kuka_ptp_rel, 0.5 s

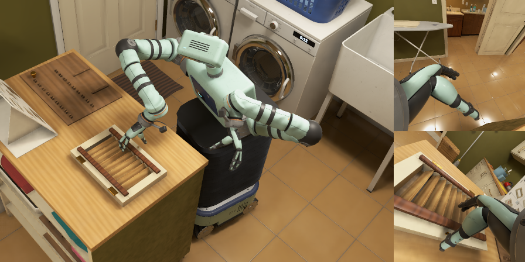R joints 132 32 -92 100 -135 100 -104, 534 61 66, 0 0 -100, 99 -14 0, 81, tips 13 -10 103, 20 86 106, 5 85 106. L joints 91 132 -26 140 -129 134 -66, 370 399 255, 72 2 -69, 26 -93 25, 81, tips 13 10 103, 18 -89 104, 3 -89 105. Torso joints 100. Base. Camera 1101 1128 1505, -43 -52 -74, -83 55 10

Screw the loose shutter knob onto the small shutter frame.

R: PTP_REL {A1 1.61, A2 4.92, A3 -0.12, A4 1.89, A5 1.82, A6 1.01, A7 -1.67}
R: GRIP(61.5)
R: SET_thumb({thumb_x -0.1, thumb_y 14.0, thumb_z 2.0})
R: SET_index({index_x -0.4, index_y -15.1, index_z 1.3})
R: SET_middle({middle_x -0.1, middle_y -13.8, middle_z 0.1})
L: PTP_REL {A1 -0.18, A2 -0.07, A3 0.28, A4 0.01, A5 -0.03, A6 0.16, A7 0.00}
